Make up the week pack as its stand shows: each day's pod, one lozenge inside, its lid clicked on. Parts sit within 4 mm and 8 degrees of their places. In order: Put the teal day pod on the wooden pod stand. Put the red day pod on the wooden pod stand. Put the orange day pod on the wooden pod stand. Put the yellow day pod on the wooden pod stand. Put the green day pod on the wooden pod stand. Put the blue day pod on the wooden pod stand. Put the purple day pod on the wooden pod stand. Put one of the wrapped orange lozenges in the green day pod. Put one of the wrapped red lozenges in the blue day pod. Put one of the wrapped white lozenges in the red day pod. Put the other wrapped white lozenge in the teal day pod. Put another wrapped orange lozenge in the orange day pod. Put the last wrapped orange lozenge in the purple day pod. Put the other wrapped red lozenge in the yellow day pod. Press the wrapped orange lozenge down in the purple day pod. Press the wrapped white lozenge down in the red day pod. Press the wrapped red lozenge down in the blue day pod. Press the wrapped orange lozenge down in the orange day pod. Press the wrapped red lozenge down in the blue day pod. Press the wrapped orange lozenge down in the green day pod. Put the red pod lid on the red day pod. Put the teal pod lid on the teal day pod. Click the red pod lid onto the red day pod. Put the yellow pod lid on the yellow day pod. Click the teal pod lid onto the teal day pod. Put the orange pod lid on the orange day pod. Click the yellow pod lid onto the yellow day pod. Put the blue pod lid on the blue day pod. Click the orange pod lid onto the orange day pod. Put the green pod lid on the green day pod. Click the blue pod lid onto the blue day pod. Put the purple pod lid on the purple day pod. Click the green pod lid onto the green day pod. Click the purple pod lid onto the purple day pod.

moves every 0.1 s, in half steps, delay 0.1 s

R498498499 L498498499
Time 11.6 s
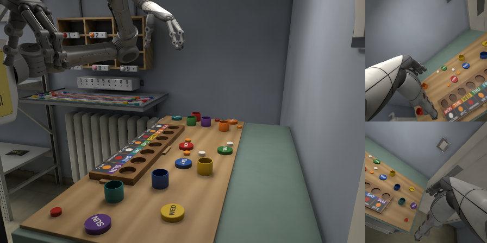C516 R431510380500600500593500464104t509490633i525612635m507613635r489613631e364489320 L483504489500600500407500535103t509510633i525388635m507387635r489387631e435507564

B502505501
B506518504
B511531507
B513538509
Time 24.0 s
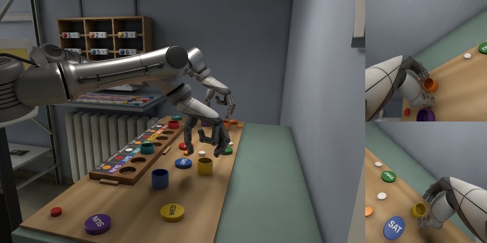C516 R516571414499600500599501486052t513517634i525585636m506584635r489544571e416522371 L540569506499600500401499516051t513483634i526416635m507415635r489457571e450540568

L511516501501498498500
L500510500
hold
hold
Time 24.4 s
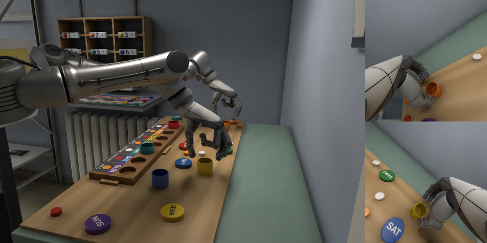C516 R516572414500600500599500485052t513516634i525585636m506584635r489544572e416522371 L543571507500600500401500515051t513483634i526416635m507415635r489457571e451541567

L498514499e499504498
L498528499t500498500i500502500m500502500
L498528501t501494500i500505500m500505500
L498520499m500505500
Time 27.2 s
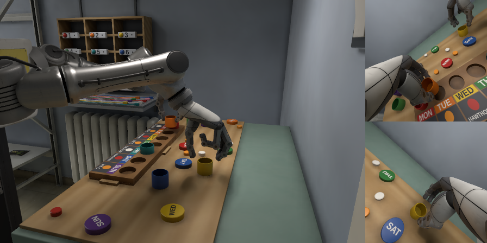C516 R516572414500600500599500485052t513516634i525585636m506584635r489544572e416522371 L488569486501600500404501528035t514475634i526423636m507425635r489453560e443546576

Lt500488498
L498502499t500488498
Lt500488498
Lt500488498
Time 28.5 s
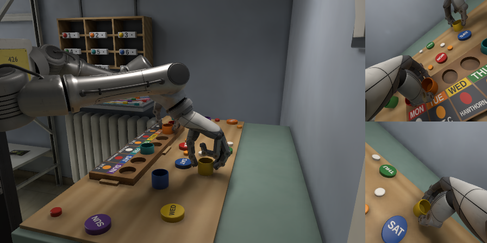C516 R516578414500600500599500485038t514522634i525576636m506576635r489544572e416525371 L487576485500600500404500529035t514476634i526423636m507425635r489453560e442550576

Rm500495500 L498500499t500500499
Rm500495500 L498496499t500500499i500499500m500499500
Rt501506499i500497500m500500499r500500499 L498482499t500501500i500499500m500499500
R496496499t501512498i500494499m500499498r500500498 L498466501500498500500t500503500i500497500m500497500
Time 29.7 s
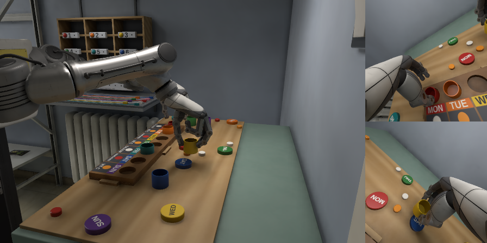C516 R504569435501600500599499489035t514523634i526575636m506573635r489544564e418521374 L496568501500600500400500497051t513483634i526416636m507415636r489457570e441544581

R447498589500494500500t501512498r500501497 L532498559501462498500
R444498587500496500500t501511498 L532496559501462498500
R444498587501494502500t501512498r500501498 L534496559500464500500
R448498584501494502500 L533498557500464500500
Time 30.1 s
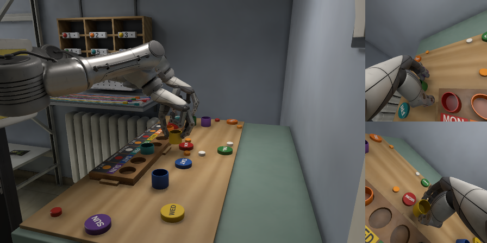C516 R492570454501600500600499493034t514523634i526574635m507573635r489546561e421520382 L504568514500600499405500469051t513483634i526416636m507415636r489457571e440542583

R456498571 L527502550502468499500e503482503
R464500554500498500500 L520504540502476499500e502472508
R478506531 L511510522502486499500e501486504
R489512512 L502516508502494499500
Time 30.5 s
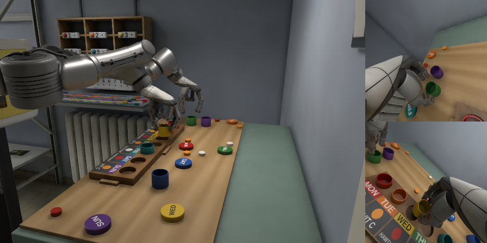C516 R484570469500600499600500495034t514523634i526574635m507573635r489546560e423520389 L510569525499600500414499449051t513483634i526416636m507415636r489457571e440539584

R494510502502498501500 L500510500
R498502499
R498498499500500500500
L496498499499500498500
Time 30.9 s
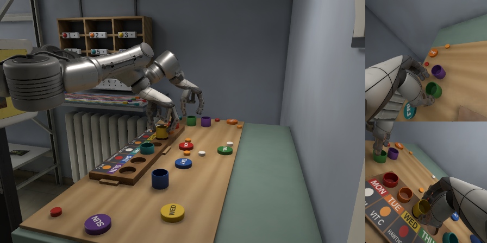C516 R483572469500600500600500496034t514523634i526574635m507573635r489546560e423521389 L511572525500600500415500448051t513483634i526416636m507415636r489457571e439539584

hold
hold
R499498496 L498510499
R498500494 L498524499t500498500i500502500m500502500
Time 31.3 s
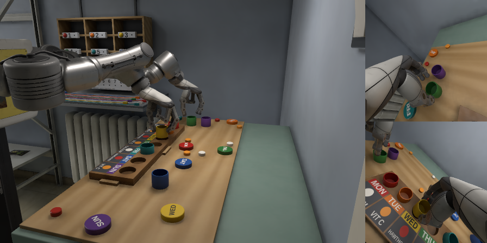C516 R483572470500600500600500496034t514523634i526574635m507573635r489546560e423521389 L511572525500600500415500448051t513483634i526416636m507415636r489457571e439540585

R497506497 L498526499t501495500i500506500m500505500
R498510499 L498520499t501495500m500505500
R498514499e499520502 L498510499t501495500i500506500m500505500
R498516499t501509499i499494499m500498500 L498502499t501495500i500506500m500505500
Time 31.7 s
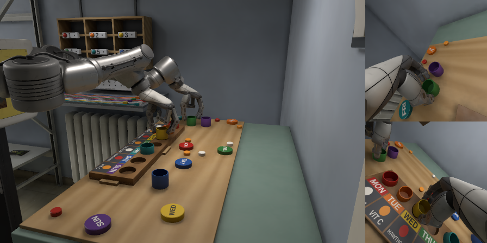C516 R484574469500600500600500496034t514523634i526574635m507573635r489546560e423523389 L511578525500600500415500448042t514479634i526421636m507420636r489457571e438542585

R496510499t500503500i499498500m500499500 Li500506500m500505500
R498504499t500499500i500501500m500501500 Lt500501500i500501500m500505500
R498500499 Lt500498499i499503499m500501499
R498496499i500501500m500501500 Lt501492499i499505499m500502499r500500499
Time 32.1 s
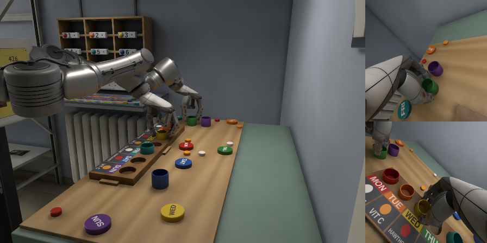C516 R483576469500600500600500496037t514522634i526576636m507574635r489546560e423524389 L511578525500600500415500448037t514478635i526424636m507424636r489457571e438542585

R498480499t500499500i500501500m500501500 Lt501487498i499506499m500503499r500500497
R497464497t500497500i500503500m500503500 L498496499t501489498m500503499
R497462484t499494500i500507500m500508500r500499503 L498482499t501491498r500500497
R499466467i500508500m500509500r500498506 L497464497t501491499r500500497
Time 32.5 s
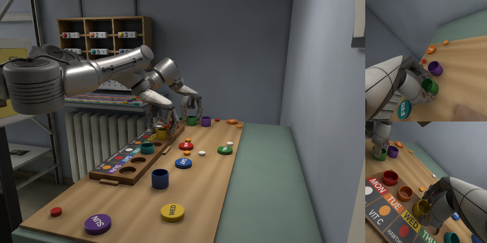C516 R483572469500600500600500496041t513520634i526578636m507576635r489546560e423521388 L511577525500600500415500448035t514476634i526424636m507424635r489457569e438542585

R501478439500502500500t500498500r500498508 L492446486500504500500t500491499r500500497
R503492412500504500500i499502500r500498507 L485438471500510500500e518468491
R502498395500506500500m500501500r500499505 L473448445500522500500t501491498r500499497e520458490
R503498389 L463466425500530500500e522470481
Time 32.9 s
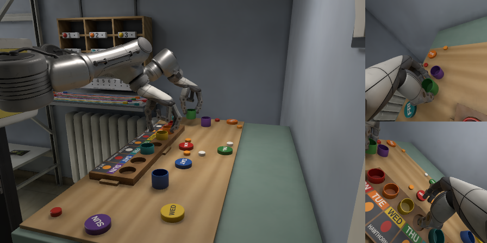C516 R484568454500600500600500494052t513516634i526585636m507584635r489543569e418520374 L509566521500600500412500453035t514476635i526424636m507424635r489456565e441535583

R503498389500504500500 L457484411500534500500t500490498r500499497e523496470
R503498391500506500500r500500501 L453496405500538500500t501489498i499507498m500504499r500499497e524512462
R503498391 L453498403500538500500t501489498e525514459
R503500391500504500500 L455498403500538500500t501488497r500499498
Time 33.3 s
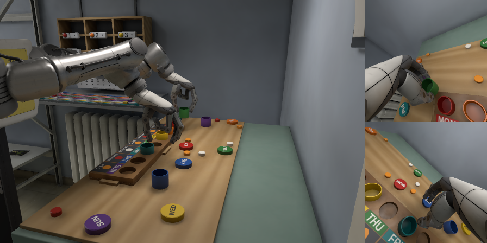C516 R486568429500600500599500490052t513517634i525584636m507584635r489543571e409520357 L500564501501600500402501478035t514476634i526425636m507424635r489455561e446535576

R503498389500506500500 L454498401499538502500t501488498m500505499r500499499
R503498391 L452498401499538502500t500488498
R501500406500504500500 L453498403498538501500t500488498
R501504425500504500500 L455498403498538501500t500488498
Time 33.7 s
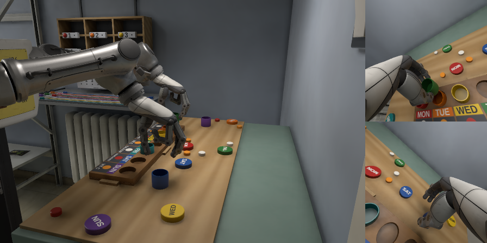C516 R487568406500600500599500487052t513517634i525584636m507584635r489543571e399520345 L490564480500600500400500507035t514476634i526425635m507425635r489454560e452539565

R501512454 L455498405500538500500t500488498e524506441
R500518479e495522497 L457502411500536500500t500488498
R499512496e501518502 L465516431498528501500t500488498
L475530451498520501500t500488497
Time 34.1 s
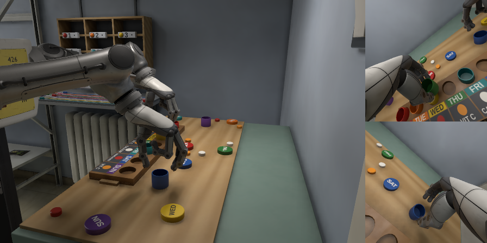C516 R487571397500600500599500486052t513517634i525584636m507584635r489543571e396523343 L481564459500600501406500534035t514476634i526425635m507425635r489454560e457540553

L487534477498510501500t500488497
L494528493t500488497
L498516501t500488498
Lt500488498
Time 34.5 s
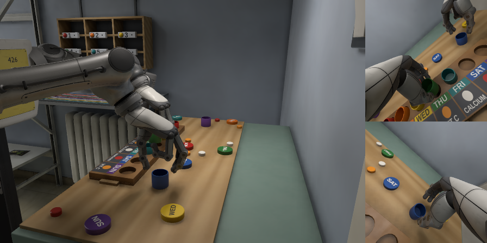C516 R488571397500600500599500486052t513517634i525584636m507584635r489543571e396523343 L479571454500600500408500540035t514476634i526425635m507425635r489454560e456545551

Lt500488498
Lt500488498
Lt500488498
Lt500488498
Lt500488498
Lt500488498
Lt500488498
Lt500488497
Lt500488497
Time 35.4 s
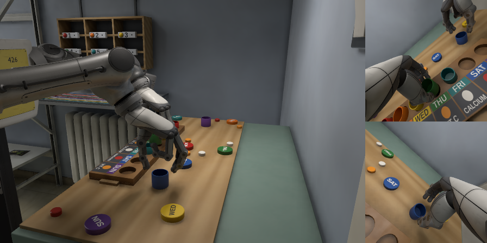C516 R488571397500600500599500486052t513517634i525584636m507584635r489543571e396523343 L479571454500600500408500540035t514476634i526425635m507425635r489454560e456545551

Lt500488497
R497506503 L496500501t500488498
R497520503 L495502504t500488498
R497528503t501504500i500496500m500497500 L497506503t500488498
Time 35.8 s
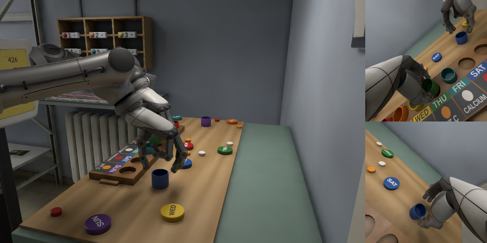C516 R487573397500600500599500486052t513517634i525584636m507584635r489543571e396524343 L479572455500600500408500540035t514476634i526425635m507425635r489454560e456545551

R496526501t501506500i500494500m500495500 L498510501t500488498
R496518501 L498512499t500488498
R498508501t501505500i500494500m500495500 L498514499t500488498
Rt501505500i500494500m500495500 L498514501t500494499i500503499m500502499
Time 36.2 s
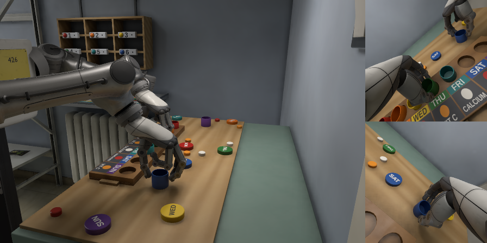C516 R487578398500600500599500486041t514522634i525579636m507580635r489543571e396526343 L479574455500600500408500540035t514476634i526425635m507425635r489454560e455547552

Ri500494500m500495500 L496508501t500500499i500501500m500501500
Rt500499500i500499500m500495500 L498502501t500501500i500499500m500499500
Rt500504499i500497499m500499500 L498500501
Rt501509498i500495498m500498499r500501498 L498490501t500501500i500499500m500498500
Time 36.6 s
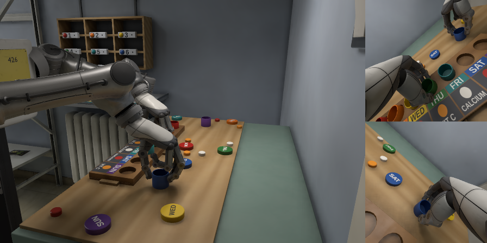C516 R487578398500600500599500486038t514522635i526576636m507575636r489543571e396526343 L479576455500600500408500540038t514478634i526424636m507424635r489454560e455548552

Rt501513498i499494499m500498499r500500497 L498472501i500498500
R493490506t501512498i499494499m500497499r500500497 L502462506500502500500t499504500i500495500m500495500r500500501
R486476517t501511498m500496499r500500497 L509462516500504500500t499506500i500492500m500493500r500502505
R475464535500496500500t501511498i499492498r500500497 L523470537500506500500t499504500r500501506
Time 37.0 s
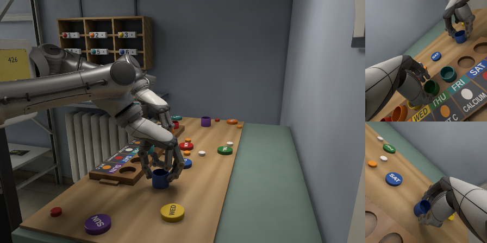C516 R487577398500600500599500486036t514524634i526576636m507576635r489543568e396525343 L479571456500600500409500541044t514480634i526420636m507420636r489454561e456544553

R461458557500492500500t501511498r500500497 L539486561500510500500r500501506
R449464575500492500500 L552496578500514500500r500501506e470474584
R446480585498492501500t501512497m500495498r500501497 L560498589500516500500r500501505
R450496577499492502500t501512497r500501497 L561498588499516498500
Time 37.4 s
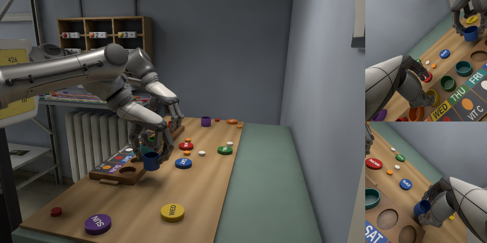C516 R478569411501600500600499491035t514524634i526575636m507575635r489543565e398521345 L489568469500600500413500548052t513483634i526415636m507416636r489456569e450538570

R458502562501492502500t501512497r500501497 L561500588499516498500
R470506540t501512498r500501498 L561498588500516500500
R483512520500496500500 L561496588500516500500
R491510505t501512498m500496499r500501499 L561498586500516500500
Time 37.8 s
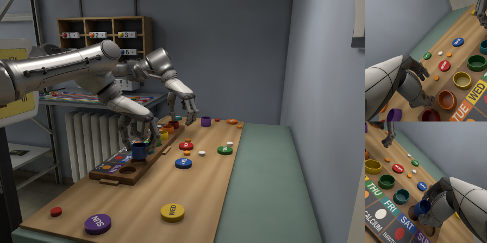C516 R470571423500600499600500495035t514524634i526575635m507575635r489545561e401521348 L503568489500600500419500559052t513483634i526415636m507416636r489456571e441532584

R496504499t501513498r500502499 L559498587499516498500
R498500499502500501500t501513498 L559496587499516498500
Rt501513498 L561496588500516500500
Rt501512498 L555500580500514500500
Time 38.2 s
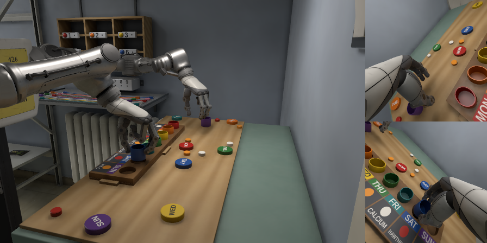C516 R470572424500600500600500496035t514524634i526575635m507575635r489547560e401522348 L517568509500600499428500569052t513483634i526415636m507416636r489456571e437527590

Rt501512498 L545500566501512498500
Rt501513498 L531506547501510498500
Rt501513498 L515514523
Rt501513498 L504516507
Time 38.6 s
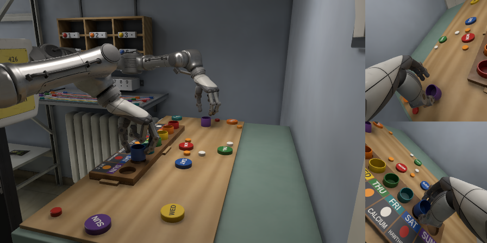C516 R470572424500600500600500496035t514524634i526575635m507575635r489547560e401522348 L526570522500600499434501575052t513483634i526415636m507416636r489456571e437527590

Rt501512498 L498508501
Rt501512497
Rt501513497
Rt501513497
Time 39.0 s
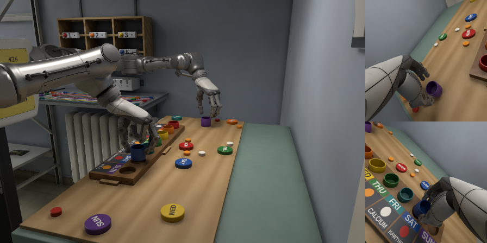C516 R470572424500600500600500496035t514524634i526575635m507575635r489547560e401522348 L526572522500600499434500575052t513483634i526415636m507416636r489456571e437527590

Rt501512498
Rt501512498
R497498497t501512498 L497496497
Rt501513498
Rt501513498
Rt501513498
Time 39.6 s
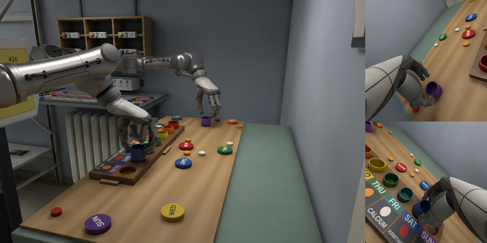C516 R470572423500600500600500496035t514524634i526575635m507575635r489547560e401522348 L526572522500600500434500575052t513483634i526415636m507416636r489456571e437527590

Rt501512497
Rt501512497 L496498499
R498500501t501512497 L495510497
R496504501t501512498 L495524497t500498500i500502500m500502500
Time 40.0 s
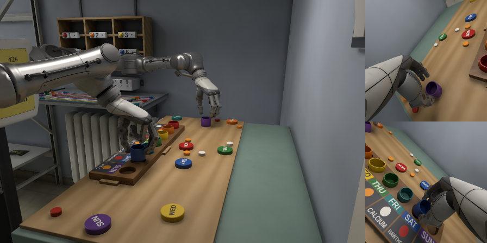C516 R470572424500600500600500496035t514524634i526575635m507575635r489547560e401522348 L526573522500600500434500575052t513483634i526415636m507416636r489456571e437528590

R496508501t501512498e501516502 L495526497t501495500i500505500m500505500
R496510499t501512498 L498520499i500505500m500505500
R498514499t501513498 L498510499t501495500i500506500m500505500
R498516499t501509498i499495499m500497499 L498502499t501496500i500506500m500505500
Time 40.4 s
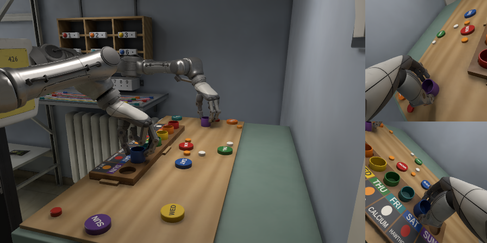C516 R470575424500600500600500496035t514524634i526575635m507575635r489547560e401525348 L526578522500600500434500575041t514479634i526420636m507421636r489456571e436530590

R498510499t500503500i500498500m500499500 Lt501496500i500506500m500506500
R498504499t500499500i500501500m500501500 Lt500501500i500506500m500506500
L496498499t500498499i499502499m500501499
Ri500501500m500501500 Lt501492499i499502499m500502499r500500498
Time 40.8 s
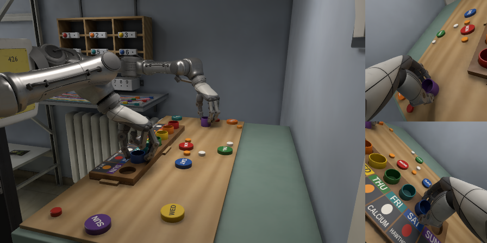C516 R470576424500600500600500496038t514522634i526577636m507576635r489547560e401526348 L526578522500600500434500575037t514479634i526426636m507425636r489456571e436530590

R496484499t500499500i500501500m500501500 Lt501486498i499503499m500502498r500500497
R495466497t500497500i500503500m500503500 L497496497t501487498m500504498r500500497
R494440487499502498500t499493500i500507500m500507500r500498503 L492482488t501488498i499506499m500506498r500500497
R490422474499506498500t499495500i500507500m500507500r500497507 L484466473500498500500t501489498i499507499r500500497
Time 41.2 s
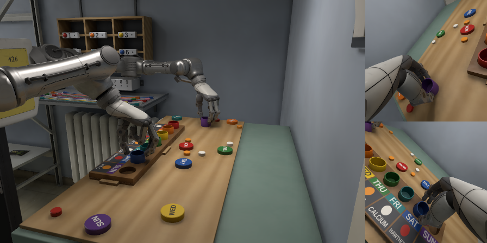C516 R469569423500600500600500495045t513519634i526580636m507580635r489547561e400521347 L525577521500600499434500575035t514476634i526424635m507424635r489456567e436530590

R481420451500508500500r500497507 L471450450500496500500t501489498r500500497e514478490
R475434428501512502500r500499506 L458442429500494500500t501489498r500499497e518480484
R470458411501514502500r500500504 L452446416500494500500t501488498r500499497
R466482406500516500500t500501500r500500503 L451464410500494500500t500488498m500505499r500499497
